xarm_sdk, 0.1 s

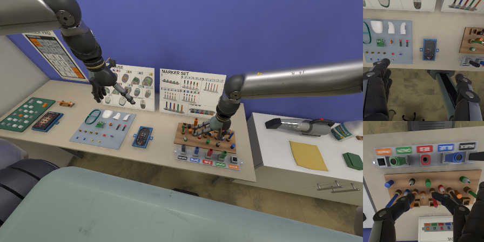R 468 -89 148, 0 -1 -100, -6 100 -1, 34, tips 0 -27 145, 23 103 129, 0 25 146, -23 102 130. L 448 378 329, 0 0 -100, 0 -100 0, 126, tips 0 76 145, 23 -74 147, 0 -74 147, -23 -74 147. Base. Camera 127 17 702, 57 12 -81, 21 -98 0
right.set_servo_cartesian([467.6, -89.1, 147.7, -179.6, -0.3, -176.8])
right.set_gripper_position(226)
right.move_thumb(0.0, -26.6, 145.0)
right.move_index(23.0, 102.8, 128.9)
right.move_middle(0.0, 24.6, 146.4)
right.move_ring(-23.0, 101.8, 130.0)
left.set_servo_cartesian([447.8, 378.4, 328.6, -179.8, -0.1, 0.0])
left.set_gripper_position(850)
left.move_thumb(0.0, 75.7, 144.9)
left.move_index(23.0, -74.0, 146.6)
left.move_middle(0.0, -74.0, 146.6)
left.move_ring(-23.0, -74.0, 146.6)
base.move(0.0, 0.0, 0.0)

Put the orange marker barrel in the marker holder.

right.set_servo_cartesian([501.6, -54.5, 147.9, -179.6, -0.2, -177.3])
right.set_gripper_position(230)
right.move_thumb(0.0, -27.2, 145.0)
right.move_index(23.0, 102.7, 128.9)
right.move_middle(0.0, 24.8, 146.4)
right.move_ring(-23.0, 103.2, 129.4)
left.set_servo_cartesian([446.9, 378.0, 329.1, -179.8, -0.1, 0.0])
base.move(0.1, 0.1, 0.0)
